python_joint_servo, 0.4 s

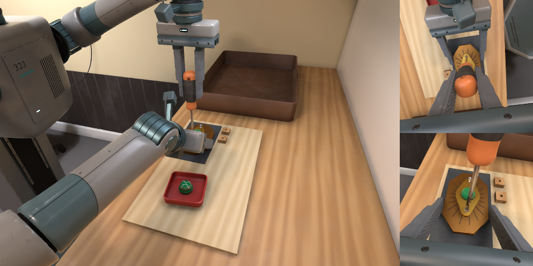R joints 78 51 -80 115 -81 44 -21, 583 -68 829, 16 76 -63, 98 -20 0, 88. L joints 114 5 -93 80 -66 94 -27, 583 -70 987, 0 1 -100, -98 21 0, 33. Torso joints 522. Base. Camera 674 -622 1256, -10 81 -58, 99 11 -2
right.servo_j([1.353, 0.884, -1.401, 2.010, -1.412, 0.773, -0.370])
right.gripper.move(0.088)
left.servo_j([1.996, 0.090, -1.619, 1.393, -1.158, 1.641, -0.475])
left.gripper.move(0.033)
torso.move(0.522)
base.move(0.000, 0.000, 0.000)

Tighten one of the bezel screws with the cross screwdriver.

right.servo_j([1.353, 0.883, -1.402, 2.009, -1.413, 0.775, -0.370])
right.gripper.move(0.077)
left.servo_j([1.915, 0.086, -1.508, 1.378, -1.246, 1.719, -1.512])
left.gripper.move(0.000)
